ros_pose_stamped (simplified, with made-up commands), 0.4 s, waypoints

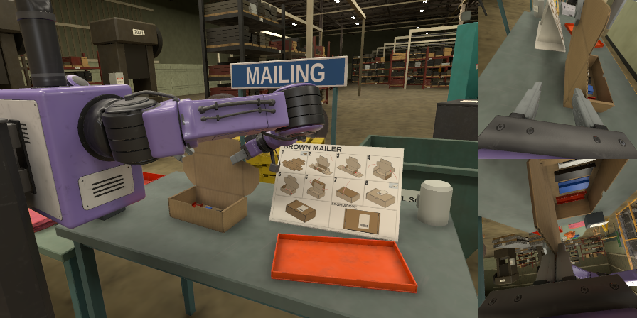R 546 -97 202, -4 86 -50, -100 -4 1, 6. L 580 152 165, 3 -87 -50, -100 -3 1, 55. Base. Camera -247 -694 476, 78 57 -27, 58 -81 -4
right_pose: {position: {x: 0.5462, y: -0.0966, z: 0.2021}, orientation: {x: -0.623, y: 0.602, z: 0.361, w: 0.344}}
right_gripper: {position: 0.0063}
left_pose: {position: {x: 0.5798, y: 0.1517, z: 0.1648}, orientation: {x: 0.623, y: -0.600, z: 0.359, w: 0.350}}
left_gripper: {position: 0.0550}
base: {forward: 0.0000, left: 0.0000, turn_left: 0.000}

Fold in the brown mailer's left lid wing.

right_pose: {position: {x: 0.5469, y: -0.0956, z: 0.2021}, orientation: {x: -0.623, y: 0.602, z: 0.361, w: 0.345}}
right_gripper: {position: 0.0000}
left_pose: {position: {x: 0.5537, y: 0.1453, z: 0.1648}, orientation: {x: 0.622, y: -0.603, z: 0.358, w: 0.348}}
base: {forward: 0.0000, left: 0.0000, turn_left: 0.001}
